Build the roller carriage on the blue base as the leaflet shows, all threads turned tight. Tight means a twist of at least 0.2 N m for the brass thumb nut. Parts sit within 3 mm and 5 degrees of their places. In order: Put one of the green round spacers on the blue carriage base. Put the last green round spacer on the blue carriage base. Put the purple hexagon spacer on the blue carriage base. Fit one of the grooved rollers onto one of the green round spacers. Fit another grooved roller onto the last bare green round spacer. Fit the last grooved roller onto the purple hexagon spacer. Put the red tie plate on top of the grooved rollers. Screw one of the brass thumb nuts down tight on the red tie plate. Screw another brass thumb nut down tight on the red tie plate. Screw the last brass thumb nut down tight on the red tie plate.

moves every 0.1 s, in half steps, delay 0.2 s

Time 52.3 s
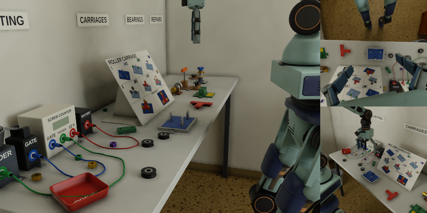C516 R532521531500600500494500400138e604413499

hold
B504501496
B514505486
B529510473
B541514462
B550517453
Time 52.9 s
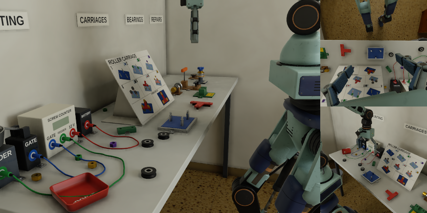C516 R530521532500600500491500400138e602413499

B555518448
B556518447
B552516452
B543514459
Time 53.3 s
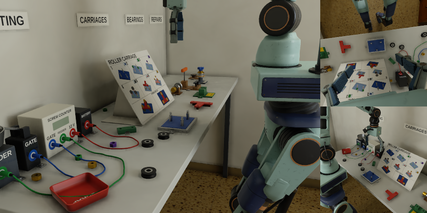C516 R513521540500600500477500403138e582413497

B532511469
B519507481
hold
hold
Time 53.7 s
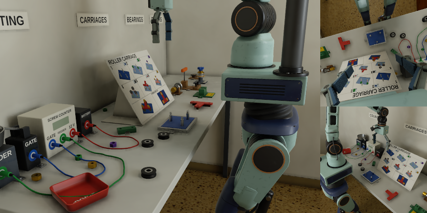C516 R501521548500600500466500406138e562413497

hold
hold
hold
hold
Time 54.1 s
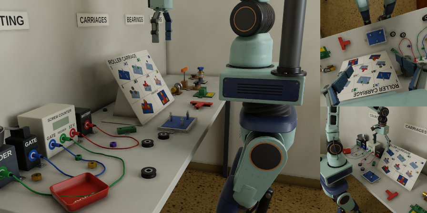C516 R501521548500600500465500406138e561413498

R488500508500502500460
R472500516500506500460
R452502528497514501460
R441502534497524501460
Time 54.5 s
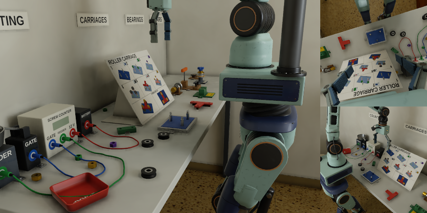C516 R499521549500600500464500407135e560413498

R437502537497532501460
R437502537498536504460
R437502537498538504460
R437500537498538504460
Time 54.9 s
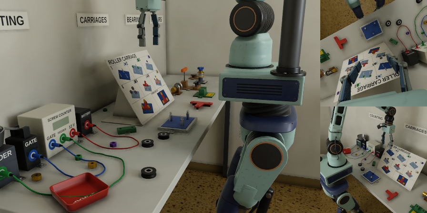C516 R486521556499600498447498415083e550416506

R437500537498538504470
R437502537498538504500
R437502537498538504500
R439502538498536504500
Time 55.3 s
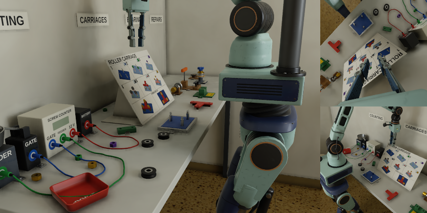C516 R473521564497600497425495434031e540421514

R437500537500536504500
R435500536500538504500
R437502537500538504500
R438504539500536506500
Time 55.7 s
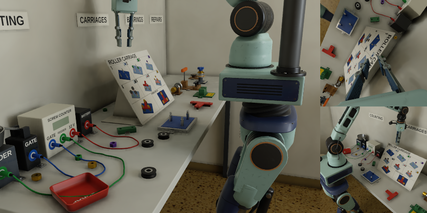C516 R459521572494600497410493458032e529428520

R437510537500536506500
R441520534500538504500
R446534532501538503500
R455546529501538503500
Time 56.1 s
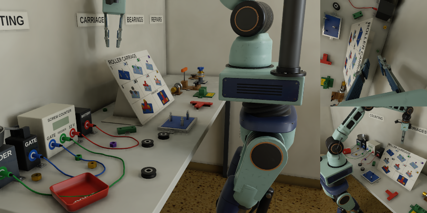C516 R445522580490600498402490485032e519438525

R466558519501536503500
R478566512501536503500
R486574507501538503500
R494578504501534503500
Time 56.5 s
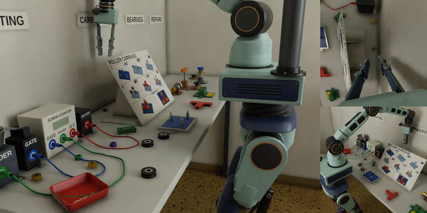C516 R436533585489599501401489513032e510448529

R497586501502522501500
R497596501502512501500
R497604501
R500606500
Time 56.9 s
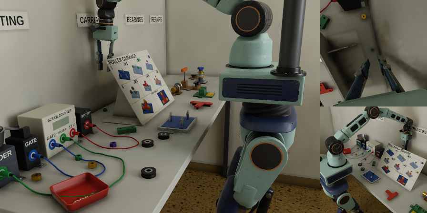C516 R434551586489599504406489533032e505454529

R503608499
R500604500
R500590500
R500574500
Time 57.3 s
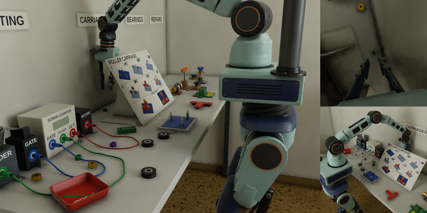C516 R434575586489599504407489535032e501464532

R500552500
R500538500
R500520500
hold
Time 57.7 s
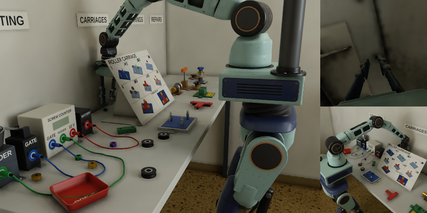C516 R434589586489599504407488534032e498474534

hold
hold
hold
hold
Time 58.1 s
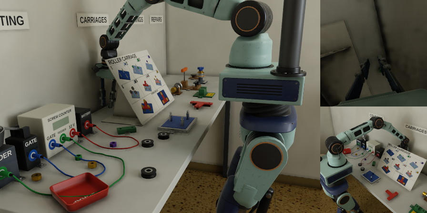C516 R434591586489599504407488534032e497475534

R501500503
R503500514
R507502531
R509502551501500503500
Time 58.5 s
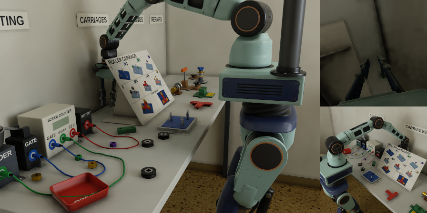C516 R434591586489599504407488534032e497475535

R512504565
R513502568
R512504565
R509502556501500503500
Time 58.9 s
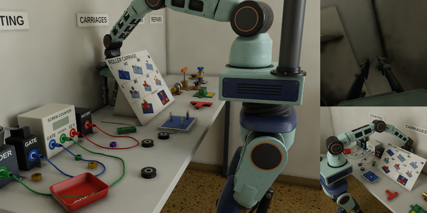C516 R436591598488599504407487534032e500480540

R507502542
R504500521
hold
hold
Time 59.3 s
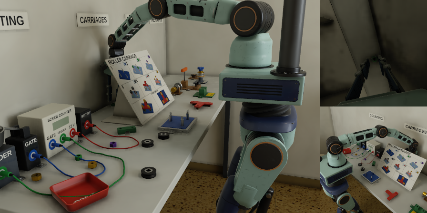C516 R438592609487599504407486534032e503488547

R498500499
hold
hold
R496508500
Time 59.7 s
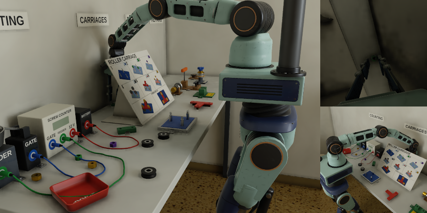C516 R438592609487599505407486534032e503489547

R491516501
R493520501
R497518503500500500481
R499512502
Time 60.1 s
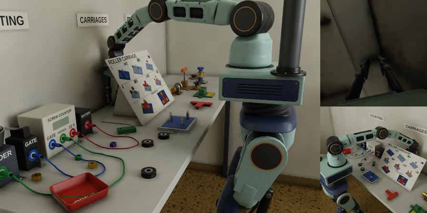C516 R437594609487599505407486534032e503491547

R500506500
hold
hold
hold
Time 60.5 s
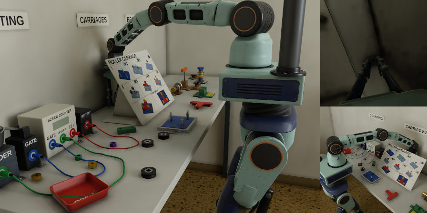C516 R436596609487599505407486534020e502495548

hold
R501492498
R503482499
R507466499
R510458498
R508460497
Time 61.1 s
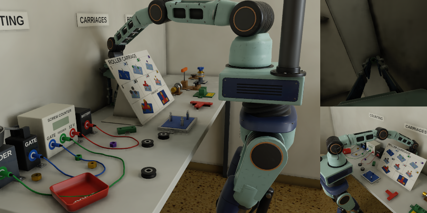C516 R437594609487599505407486534020e502492548

R503474497
R503488499
hold
hold
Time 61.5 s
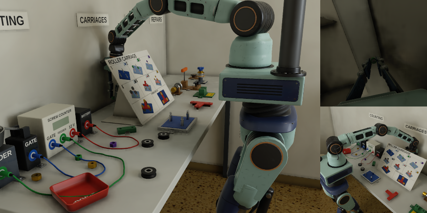C516 R438586609487599505407486534020e503484546

hold
R500484500
R500462500
R502430501
